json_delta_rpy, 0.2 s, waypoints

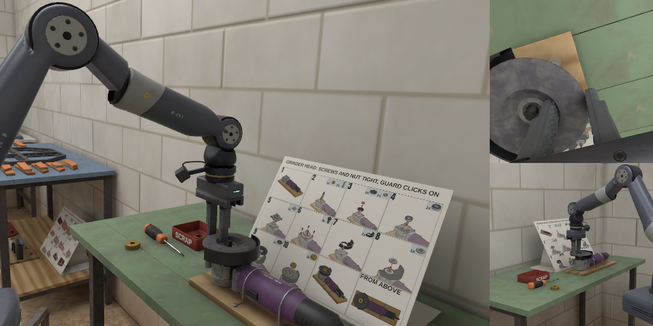R 556 139 115, 1 0 -100, -40 92 0, 30. Camera 348 -617 411, 32 93 -17, 95 -32 6

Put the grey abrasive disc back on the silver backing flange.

{"arm": {"position": {"x": 0.3, "y": -0.1, "z": -1.6}, "rotation": {"roll": -0.1, "pitch": 0.1, "yaw": 0.0}, "grip": 0.00}}
